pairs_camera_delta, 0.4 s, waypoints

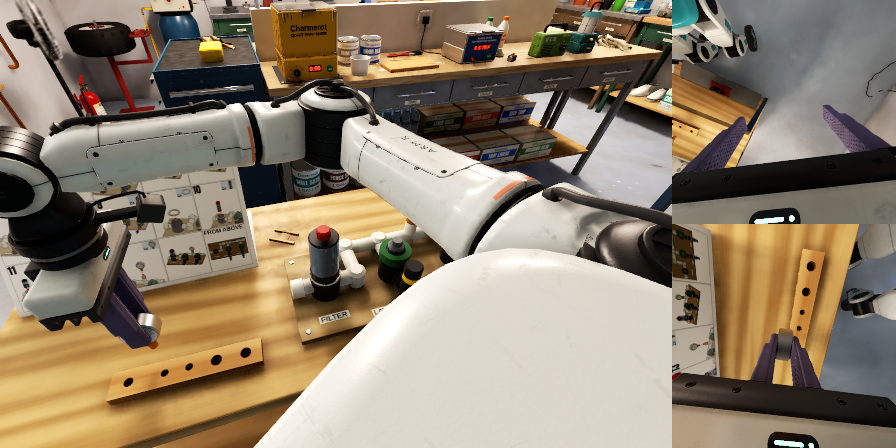R -275 148 426, -1 74 67, 26 65 -72, 21. L -494 275 -81, 0 74 67, -64 51 -57, 128. Base. Head -50 42. Camera 490, 0 -74 -67

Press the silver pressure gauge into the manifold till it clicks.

R: position x=+97 y=-94 z=+52 rotation rx=-0.1 ry=-0.1 rz=-0.7 grip=-21 | L: position x=+0 y=+0 z=+0 rotation rx=+0.0 ry=+0.0 rz=+0.0 | base forward=+0 left=+0 turn_left=+0.0 | head pan=+0.1 tilt=+0.0
